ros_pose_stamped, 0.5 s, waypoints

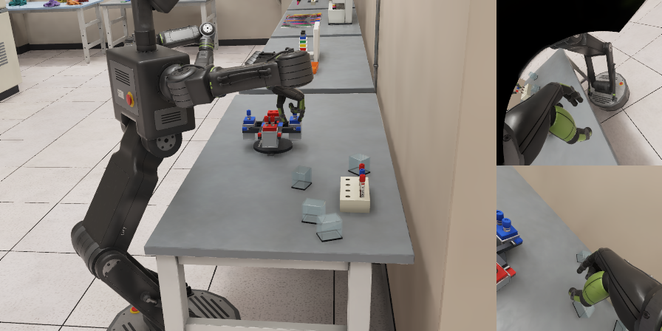R 419 -208 1032, 2 -1 -100, 89 -45 2, 20, tips 15 22 124, 15 71 126, 7 43 74, -10 40 66, -21 39 60. L 386 360 1044, 0 -1 -100, 67 74 0, 55, tips 15 -12 124, 24 -81 125, 6 -82 126, -10 -40 66, -22 -39 59. Base. Camera -639 -1641 1606, 48 79 -38, 84 -54 -5
right_pose: {position: {x: 0.4191, y: -0.2081, z: 1.0323}, orientation: {x: 0.850, y: 0.526, z: 0.004, w: 0.011}}
right_gripper: {position: 0.0204}
right_thumb: {thumb_x: 0.0150, thumb_y: 0.0220, thumb_z: 0.1242}
right_index: {index_x: 0.0150, index_y: 0.0714, index_z: 0.1256}
right_middle: {middle_x: 0.0066, middle_y: 0.0433, middle_z: 0.0740}
right_ring: {ring_x: -0.0098, ring_y: 0.0404, ring_z: 0.0662}
right_little: {little_x: -0.0210, little_y: 0.0390, little_z: 0.0596}
left_pose: {position: {x: 0.3861, y: 0.3602, z: 1.0442}, orientation: {x: 0.359, y: 0.933, z: -0.002, w: 0.001}}
left_gripper: {position: 0.0549}
left_thumb: {thumb_x: 0.0152, thumb_y: -0.0117, thumb_z: 0.1244}
left_index: {index_x: 0.0239, index_y: -0.0814, index_z: 0.1254}
left_middle: {middle_x: 0.0059, middle_y: -0.0818, middle_z: 0.1257}
left_ring: {ring_x: -0.0100, ring_y: -0.0401, ring_z: 0.0660}
left_little: {little_x: -0.0217, little_y: -0.0393, little_z: 0.0593}
base: {forward: 0.0000, left: 0.0000, turn_left: 0.000}

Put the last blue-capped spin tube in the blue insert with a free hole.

right_pose: {position: {x: 0.4185, y: -0.4019, z: 1.0274}, orientation: {x: 0.851, y: 0.526, z: -0.005, w: 0.005}}
right_thumb: {thumb_x: 0.0156, thumb_y: 0.0222, thumb_z: 0.1242}
right_index: {index_x: 0.0146, index_y: 0.0717, index_z: 0.1257}
right_middle: {middle_x: 0.0066, middle_y: 0.0434, middle_z: 0.0742}
right_ring: {ring_x: -0.0099, ring_y: 0.0405, ring_z: 0.0656}
right_little: {little_x: -0.0207, little_y: 0.0387, little_z: 0.0597}
left_pose: {position: {x: 0.3860, y: 0.3596, z: 1.0447}, orientation: {x: 0.360, y: 0.933, z: -0.002, w: 0.001}}
left_gripper: {position: 0.0551}
left_thumb: {thumb_x: 0.0145, thumb_y: -0.0110, thumb_z: 0.1244}
left_index: {index_x: 0.0239, index_y: -0.0820, index_z: 0.1254}
left_middle: {middle_x: 0.0059, middle_y: -0.0823, middle_z: 0.1258}
left_ring: {ring_x: -0.0101, ring_y: -0.0401, ring_z: 0.0659}
left_little: {little_x: -0.0215, little_y: -0.0396, little_z: 0.0590}
